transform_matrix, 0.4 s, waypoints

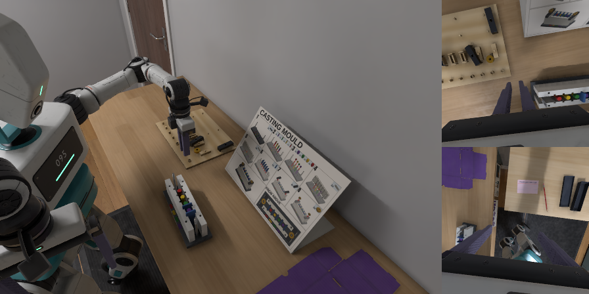R 320 -300 313, 0 0 -100, -82 -57 0, 128. L 421 263 125, 0 -1 -100, 52 -85 1, 21. Base. Camera 599 -490 822, -4 74 -67, 100 6 0
right matrix: 0.573 -0.820 -0.002 0.320 -0.820 -0.573 0.000 -0.300 -0.001 0.001 -1.000 0.313; gripper: 0.128
left matrix: 0.852 0.523 0.001 0.421 0.523 -0.852 -0.013 0.263 -0.006 0.012 -1.000 0.125; gripper: 0.021
base: 0.000 0.000 0.000

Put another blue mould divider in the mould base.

right matrix: 0.573 -0.820 -0.002 0.320 -0.820 -0.573 -0.003 -0.300 0.001 0.003 -1.000 0.313
left matrix: 0.838 0.546 -0.001 0.396 0.546 -0.838 -0.005 0.400 -0.004 0.003 -1.000 0.126
